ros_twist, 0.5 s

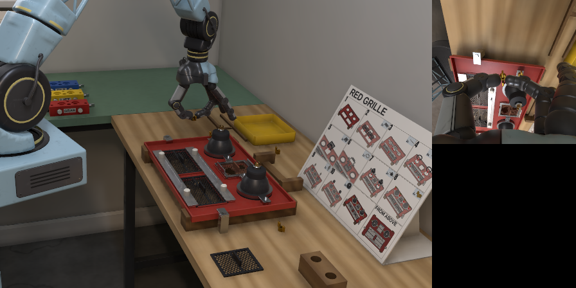R 672 173 80, 0 0 -100, 97 -23 0, 7, tips 0 -18 158, 30 111 167, 0 12 160, -30 111 168. Camera -332 -1118 728, 59 70 -41, 78 -62 6

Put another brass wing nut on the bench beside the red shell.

twist: {linear: {x: -0.006, y: 0.139, z: -0.140}, angular: {x: 0.00, y: -0.01, z: -0.14}}
gripper: {position: 0.000}
thumb: {thumb_x: 0.000, thumb_y: 0.000, thumb_z: 0.000}
index: {index_x: 0.000, index_y: 0.000, index_z: 0.000}
middle: {middle_x: 0.000, middle_y: 0.000, middle_z: 0.000}
ring: {ring_x: 0.000, ring_y: 0.000, ring_z: 0.000}
